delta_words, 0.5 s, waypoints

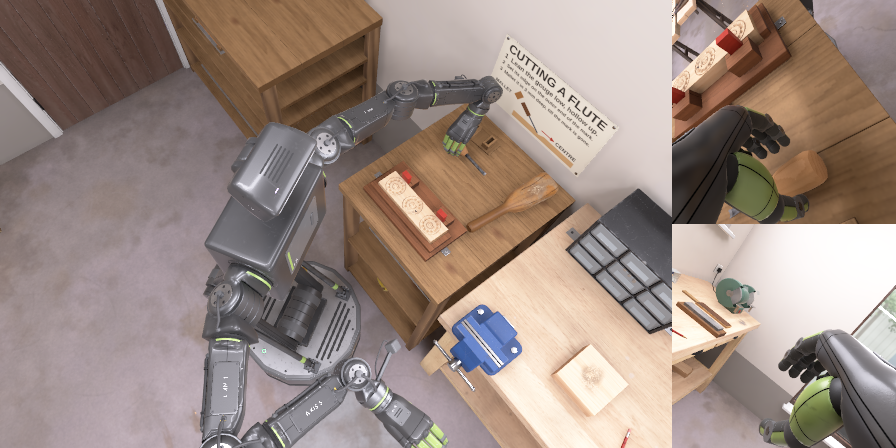R 172 1136 23, 45 82 -36, 63 -57 -53, 56, tips 15 11 124, 21 82 125, 4 82 125, -12 83 122, -28 85 109. L 374 1382 939, 15 98 10, 74 -17 65, 56, tips 15 -11 125, 21 -83 126, 5 -82 125, -13 -83 121, -27 -84 109. Base. Camera 2278, -2 91 42, 100 2 0

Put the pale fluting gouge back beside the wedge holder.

R right 0 tipaway 0 open 1t500500500i500500500m500500500r500500500l500500500 L up 65 near 34 tipnear 4 ccw 8 tipright 1 open 1t499500500i500500500m500500500r500500500l500500500 B500500500
